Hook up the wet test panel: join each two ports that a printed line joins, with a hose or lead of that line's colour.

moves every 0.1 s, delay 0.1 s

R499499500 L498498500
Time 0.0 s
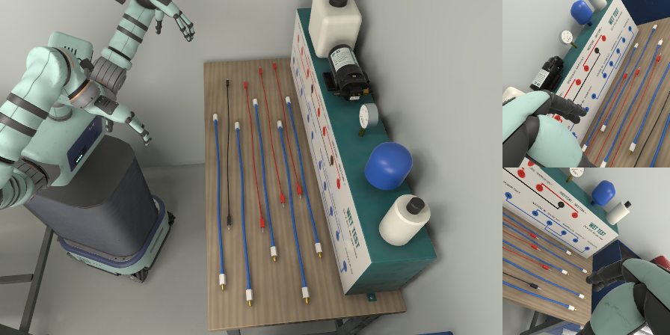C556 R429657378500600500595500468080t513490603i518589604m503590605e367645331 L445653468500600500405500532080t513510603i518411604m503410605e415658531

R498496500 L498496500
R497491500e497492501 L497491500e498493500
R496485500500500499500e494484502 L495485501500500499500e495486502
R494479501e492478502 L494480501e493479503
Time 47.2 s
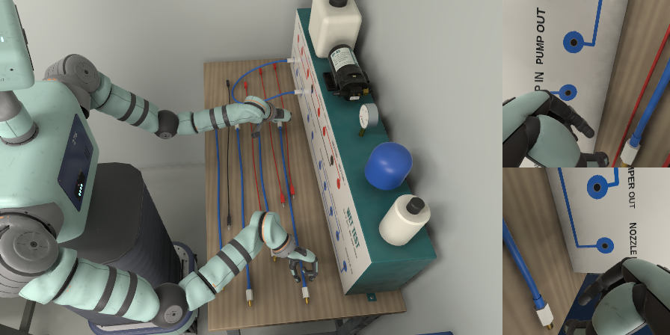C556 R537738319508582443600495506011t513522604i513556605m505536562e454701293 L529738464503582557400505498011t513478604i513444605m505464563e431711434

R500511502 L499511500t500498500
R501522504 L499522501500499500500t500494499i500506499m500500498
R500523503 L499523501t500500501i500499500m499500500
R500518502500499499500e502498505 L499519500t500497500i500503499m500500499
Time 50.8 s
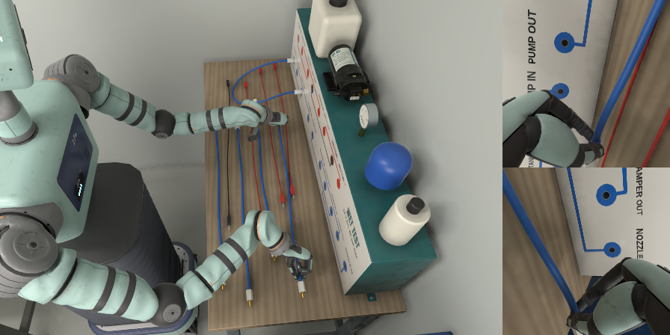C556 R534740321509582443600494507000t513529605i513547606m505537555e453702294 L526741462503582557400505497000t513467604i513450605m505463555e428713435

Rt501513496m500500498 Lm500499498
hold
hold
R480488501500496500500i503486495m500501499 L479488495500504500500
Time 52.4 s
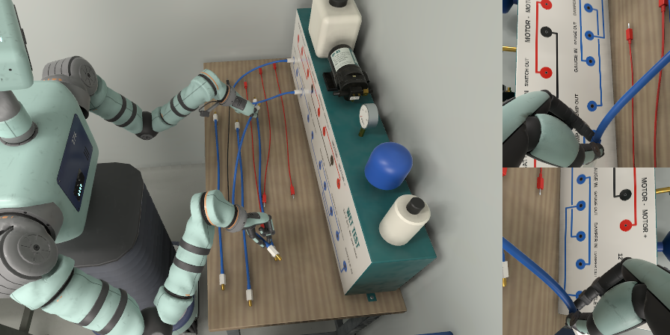C556 R511709336536583457579498561001t514529605i516547606m505538553e448704282 L503710444531582547415502553000t513467604i513450605m506462553e415719440

R500494503500497500500 L501493497
hold
hold
hold
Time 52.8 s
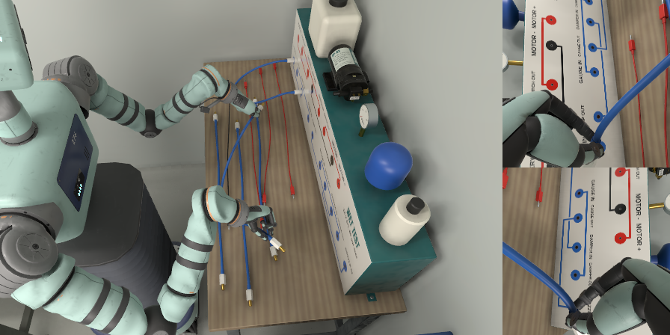C556 R512708337537583458577498564001t514529605i516547606m505538553e448704282 L503708443533582546417502556000t513467604i513450605m506462553e416718441

hold
R500499500 L499499499
R500500500 L499500499
hold
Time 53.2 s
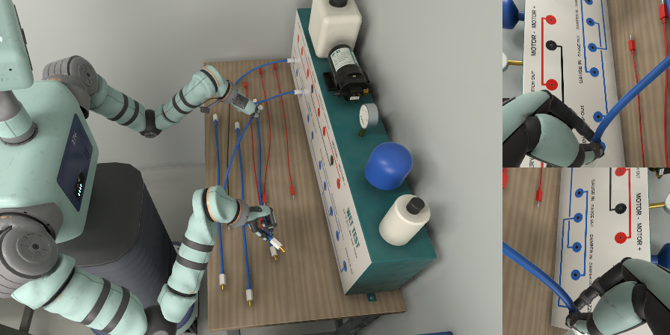C556 R512709337537583458577498564001t514529605i516547606m505538553e448704282 L504709443533582546417502556000t513467604i513450605m506462553e416718441

hold
L499498500
hold
hold
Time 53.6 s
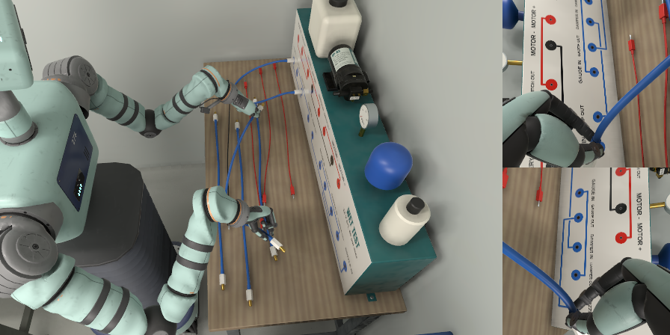C556 R512709337537583458577498564001t514529605i516547606m505538553e448704282 L504709443533582546417502556000t513467604i513450605m506462553e416718441

B501503500
B504510500
B509521500
B513533499
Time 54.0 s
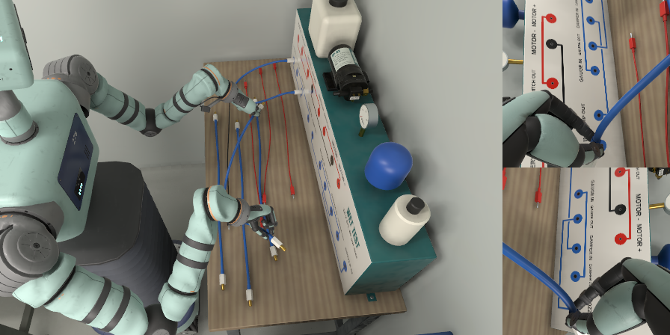C556 R513709340537583458577498563001t514529605i516547606m505538553e450704287 L505708446533582547417502556000t513467604i513450605m506462553e418718446

B517542499
B520549499
B522554499
B523557499
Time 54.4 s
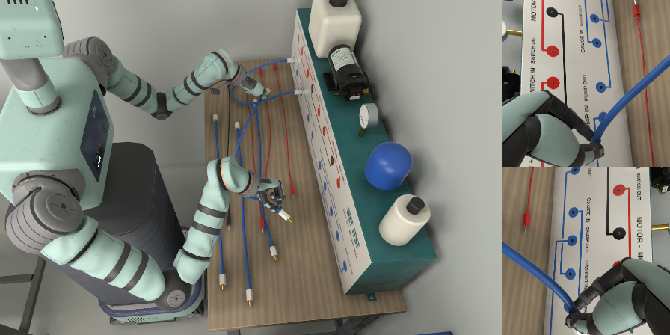C556 R519709361537583458577498563001t514529605i516547606m505538553e455703302 L511709466533582546417502556000t513467604i513450605m506462553e422718461

B524558499
B523556499
B521552499
B519546500
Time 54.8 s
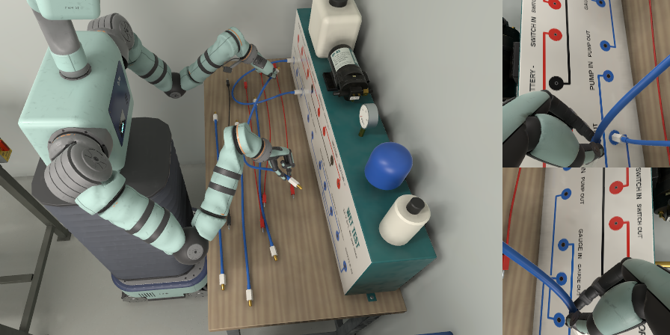C556 R529709389536583457578498563001t514529605i516547606m505538553e464704334 L521709495533583546417502556000t513467604i513450605m506462553e433718493

L498497497500500500500 B515538500
B511528499
B507517499
hold
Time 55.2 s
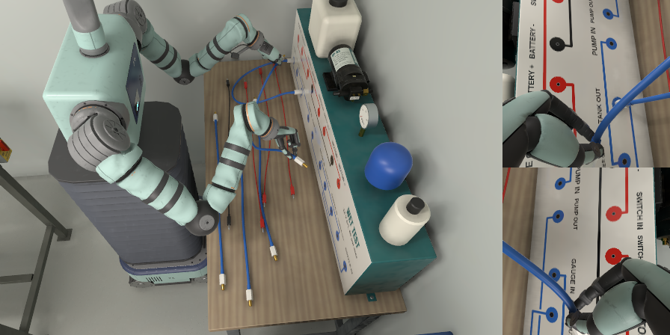C556 R533709403536583457578498563001t514529605i516547606m505538553e468704347 L525709508533583545417502556000t513467604i513450605m506462553e437718506

hold
hold
hold
hold
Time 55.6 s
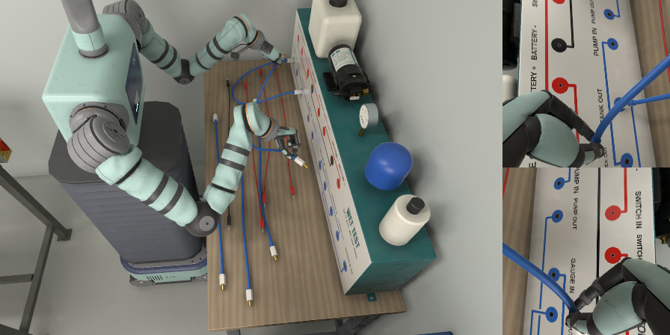C556 R532709401536583458578498563001t514529605i516547606m505538553e468704347 L525708507533582546417502556000t513467604i513450605m506462553e437718506

hold
hold
hold
hold
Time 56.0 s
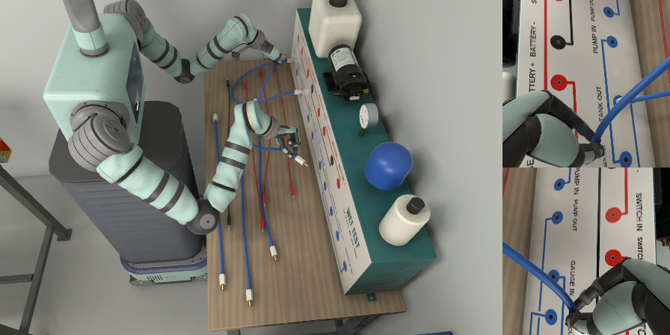C556 R533709402536583457578498563001t514529605i516547606m505538553e469704347 L525709508533583546417502556000t513467604i513450605m506462553e437718506

hold
hold
R496503523500492500500 L497503505500507500500
R493508545500484501500 L495508509500515501500
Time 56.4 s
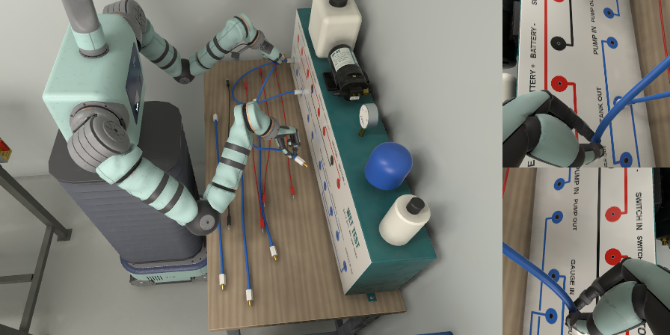C556 R532710406538583459574498567001t514529605i516547606m505538553e469703349 L525709508535583544420502560000t513467604i513450605m506462553e436718508

R491509553500482501500 L494510511500517501500
R491509553501482501500 L494510512499517501500
R491510553501481502500 L494510511499517501500
R491510552501481502500 L495509510500517501500
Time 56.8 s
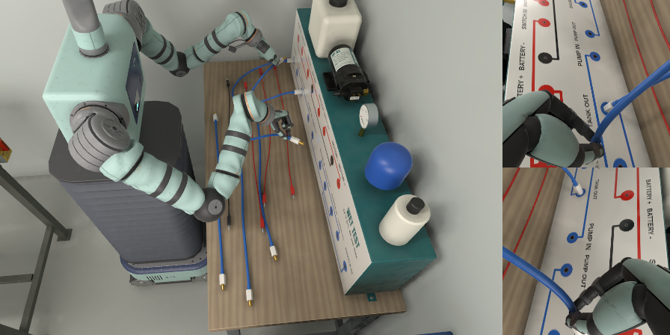C556 R529715430546584471554500584001t514529605i516547606m505538553e473702358 L523715513544583533438501579000t513467604i513450605m506462553e431717517

R492510551501481501500 L496509509500517501500e497495512
R494512549501482501500 L497510509500517501500e499495510
R497514542501482501500 L499512509500517502500e502493510
R501516533501483501500 L502515510500517502500
